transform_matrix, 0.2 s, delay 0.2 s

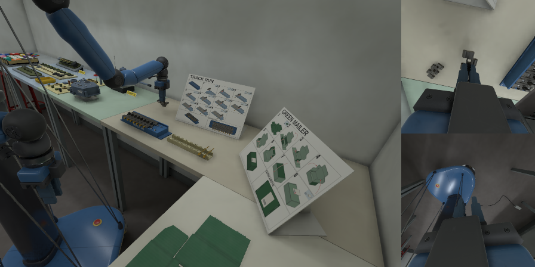R 183 -218 88, 0 0 -100, 0 -100 0, 18. L 433 582 96, 0 0 -100, -57 -82 0, 7. Base. Camera 514 -646 547, 14 86 -49, 99 -10 9
right matrix: 1.000 -0.001 -0.001 0.183 -0.001 -1.000 -0.003 -0.218 -0.001 0.003 -1.000 0.088; gripper: 0.018
left matrix: 0.823 -0.567 0.002 0.433 -0.567 -0.823 0.001 0.582 0.001 -0.002 -1.000 0.096; gripper: 0.007
base: 0.000 0.000 0.000

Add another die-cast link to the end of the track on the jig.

right matrix: 1.000 -0.001 0.000 0.183 -0.001 -1.000 -0.002 -0.219 0.000 0.002 -1.000 0.088
left matrix: 0.996 -0.094 0.002 0.429 -0.094 -0.996 0.000 0.485 0.002 0.000 -1.000 0.095; gripper: 0.000
